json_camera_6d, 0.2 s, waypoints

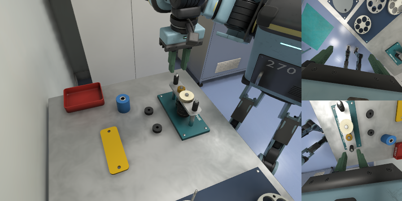R 82 -103 587, -1 71 71, -94 24 -25, 30. L 364 84 308, -1 71 71, -78 -45 44, 110. Base. Camera 491, 1 -71 -71
{"right": {"position": [0.082, -0.103, 0.587], "rotation": [0.350, 0.663, -0.661, -0.937, 0.241, -0.254], "gripper": 0.030}, "left": {"position": [0.364, 0.084, 0.308], "rotation": [-0.632, 0.545, -0.551, -0.775, -0.451, 0.443], "gripper": 0.110}, "base": [0.000, 0.000, 0.000]}

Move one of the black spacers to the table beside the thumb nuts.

{"right": {"position": [0.083, -0.095, 0.594], "rotation": [0.350, 0.663, -0.662, -0.937, 0.241, -0.254], "gripper": 0.030}, "left": {"position": [0.364, 0.084, 0.308], "rotation": [-0.632, 0.545, -0.551, -0.775, -0.451, 0.443], "gripper": 0.110}, "base": [0.000, 0.000, 0.000]}
